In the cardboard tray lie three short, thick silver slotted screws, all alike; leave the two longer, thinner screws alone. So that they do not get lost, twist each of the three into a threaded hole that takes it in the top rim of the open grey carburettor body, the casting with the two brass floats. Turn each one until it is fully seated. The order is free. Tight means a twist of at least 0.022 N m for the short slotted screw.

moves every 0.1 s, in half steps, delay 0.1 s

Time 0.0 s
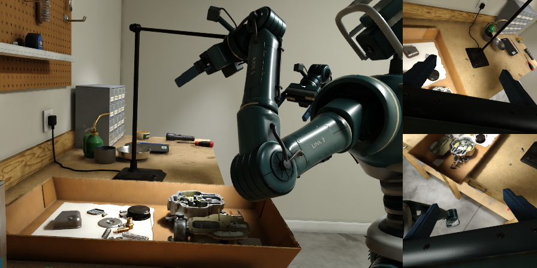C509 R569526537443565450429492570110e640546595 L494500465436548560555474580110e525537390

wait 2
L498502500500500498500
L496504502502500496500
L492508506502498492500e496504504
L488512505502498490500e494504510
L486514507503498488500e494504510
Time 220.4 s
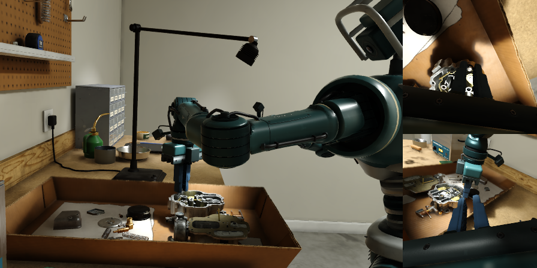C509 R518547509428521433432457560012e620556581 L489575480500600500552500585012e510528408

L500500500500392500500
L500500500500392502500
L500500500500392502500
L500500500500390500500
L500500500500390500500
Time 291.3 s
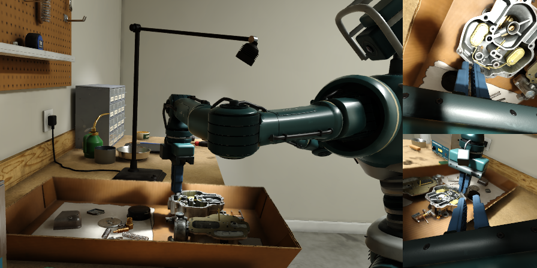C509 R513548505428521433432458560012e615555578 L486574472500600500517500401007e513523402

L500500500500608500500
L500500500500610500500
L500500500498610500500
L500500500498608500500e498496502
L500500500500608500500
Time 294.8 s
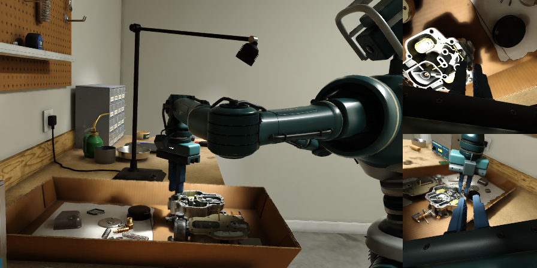C509 R513548505428521433432458560012e615555578 L486574472500600500412500547013e513523402

L500500500500390500500
L500500500500392502500
L500500500500392502500e500494498
L500500500502392500500
L500500500502392500500
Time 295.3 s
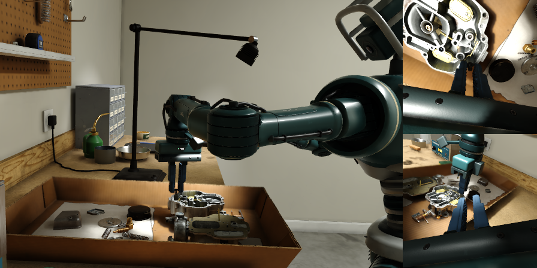C509 R513548505428521433432458560012e615555578 L486574472500600500415499447013e513522402

L500500500500390500500
L500500500500390500500
L500500500500392500500
L500500500500392500500
L500500500500392500500
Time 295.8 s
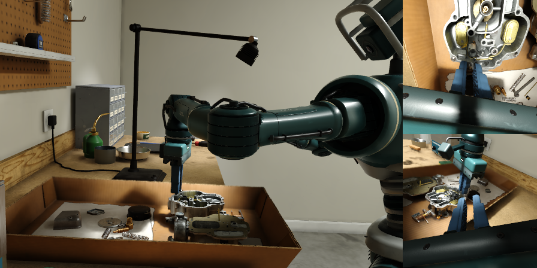C509 R513548505428521433432458560012e615555578 L486574472500600500502500400013e513523403

L500500500500390502500e500494498
L500500500500390502500
L500500500502390500500
L500500500502392500497
L500500500500392500500
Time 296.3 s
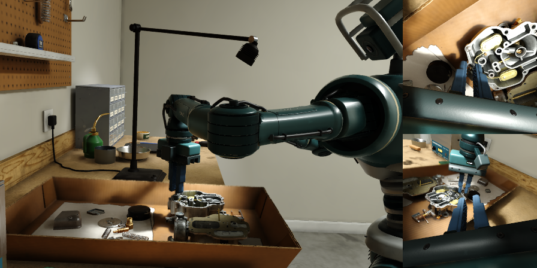C509 R513548505428521433432458560012e615555578 L486574472500600500588500452012e513523402

L500500500500406500497
L500500500500482500500
L500500500500566500500
L500500500500602500500
L500500500500610500500
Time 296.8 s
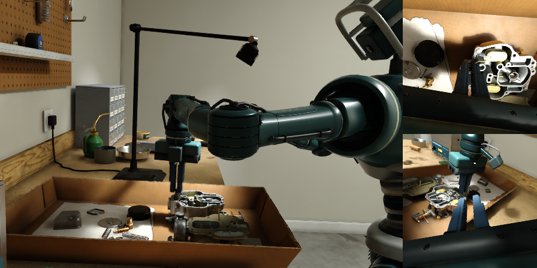C509 R513548505428521433432458560012e615555578 L486574472500600500594500465007e513523402

L500500500500610500500e498492502
L500500500500610500500
L500500500500608500500
L500500500500608500500
L500500500500610500500
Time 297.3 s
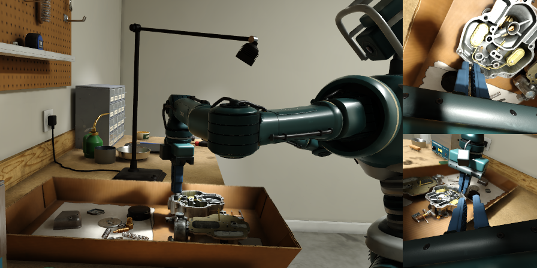C509 R513548505428521433432458560012e615555578 L486574472500600500517500401007e513522402

L500500500500610500500
L500500500500608500500
L500500500498608500500
L500500500498610500500
L500500500500610498500
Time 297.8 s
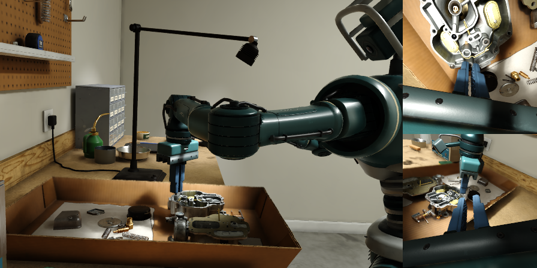C509 R513548505428521433432458560012e615555578 L486574472500600500423499436007e513523402

L500500500500608498500e500496498
L500500500500608500500
L500500500500608500500
L500500500500610500500
L500500500500610500500
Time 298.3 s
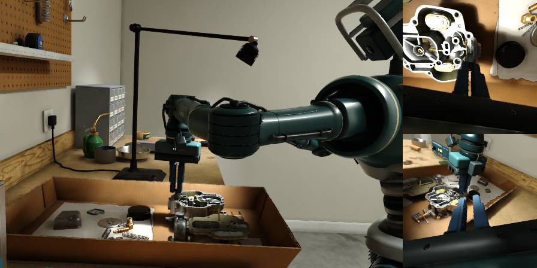C509 R513548505428521433432458560012e615555578 L486574472500600500406500533007e513523402

L500500500498608500500
L500500500498608500500e498494502
L500500500500610500500
L500500500500608500500
L502500500500608500500
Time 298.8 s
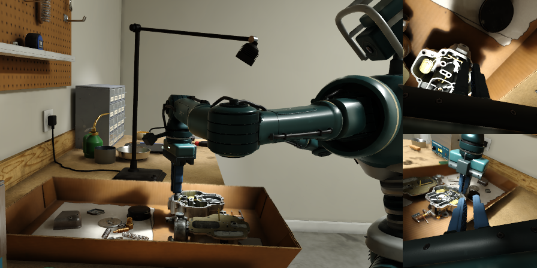C509 R513548505428521433432458560012e615555578 L486574472500600500481500598007e513522402

L502500500500610500500
L500500500498610498500
L500500500498608498500
L500500500500602500500
L500500500500564500500
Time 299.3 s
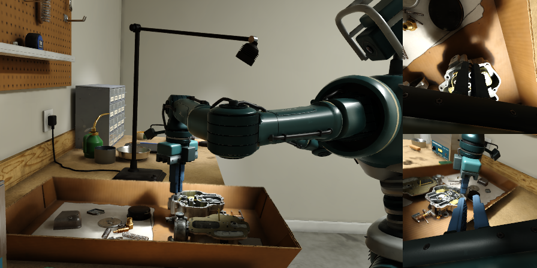C509 R513548505428521433432458560012e615555578 L486574472500600500575500567007e513523402

L500500500500522500500
hold
hold
L500500500500452500506
L500500500500406500500e500496498
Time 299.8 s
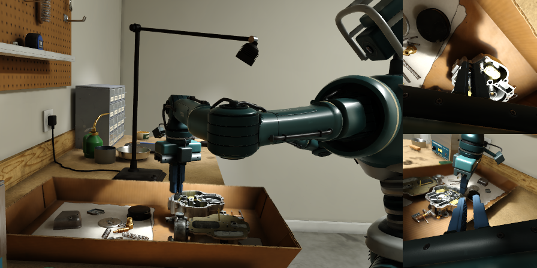C509 R513548505428521433432458560012e615555578 L486574472500600500583500556007e513523402

L500500500500392500500
L500500500500392500500
L502500500500392500500
L500500500500392502500
L500500500500390502500
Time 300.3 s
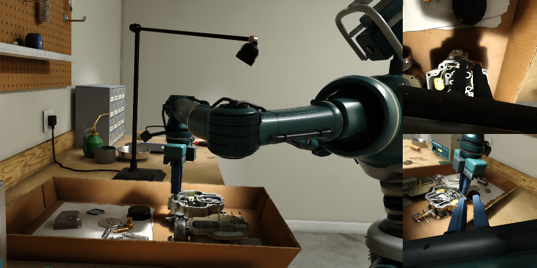C509 R513548505428521433432458560012e615555578 L486574472500600500496500600013e513523402

L500500500500390500500
L500500500500392500500e500496498
L500500500500392500500
L500500500500390500500
L500500500500390500500
